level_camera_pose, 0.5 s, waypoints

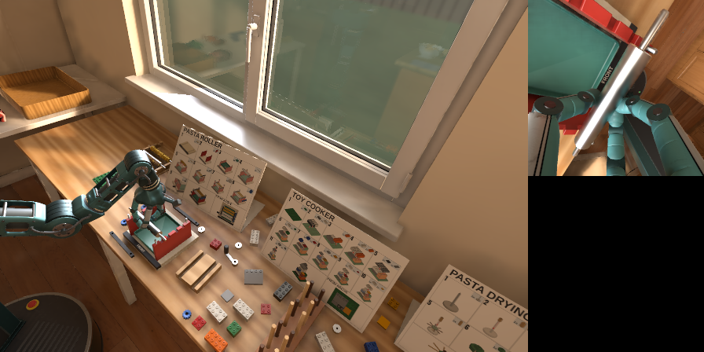R -332 788 633, -26 91 -33, -58 -42 -70, 11, tips 0 -30 153, 5 3 150, -5 3 151. Base. Camera 918, 6 64 76, 99 -10 0
R417697408474591467442458430011t500500500i500500500m500500500 B500500500

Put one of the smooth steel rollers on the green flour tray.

R417699408473591467442458430029t500534482i468482470m533481467 B500500501
